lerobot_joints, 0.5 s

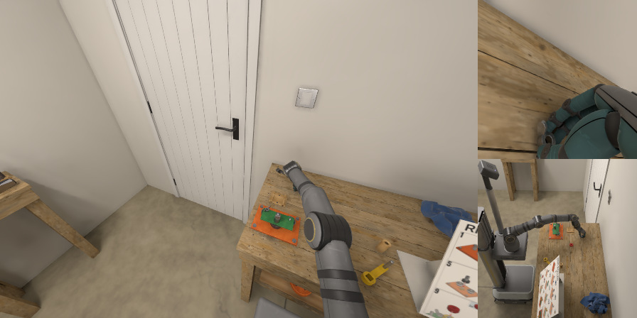R joints -16 64 8 44 -45 56 73, 677 137 12, 0 0 -100, 82 -57 0, 10, tips 12 27 105, 20 50 105, 5 49 105. Torso joints 477. Base. Camera 20 193 644, 74 31 -60, 39 -92 0
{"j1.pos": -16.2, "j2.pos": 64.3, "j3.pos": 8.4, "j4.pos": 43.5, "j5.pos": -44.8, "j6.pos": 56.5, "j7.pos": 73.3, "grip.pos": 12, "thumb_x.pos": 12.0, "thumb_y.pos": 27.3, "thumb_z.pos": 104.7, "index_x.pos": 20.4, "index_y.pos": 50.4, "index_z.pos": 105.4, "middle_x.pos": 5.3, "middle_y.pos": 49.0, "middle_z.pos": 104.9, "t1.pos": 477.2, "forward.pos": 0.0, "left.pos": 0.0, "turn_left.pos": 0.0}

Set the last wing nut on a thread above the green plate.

{"j1.pos": -14.9, "j2.pos": 59.9, "j3.pos": 8.9, "j4.pos": 48.9, "j5.pos": -44.9, "j6.pos": 54.1, "j7.pos": 71.3, "grip.pos": 0, "thumb_x.pos": 13.3, "thumb_y.pos": 41.0, "thumb_z.pos": 100.4, "index_x.pos": 19.1, "index_y.pos": 44.4, "index_z.pos": 103.5, "middle_x.pos": 5.1, "middle_y.pos": 43.9, "middle_z.pos": 103.3, "t1.pos": 477.2, "forward.pos": 0.1, "left.pos": 0.0, "turn_left.pos": 0.0}
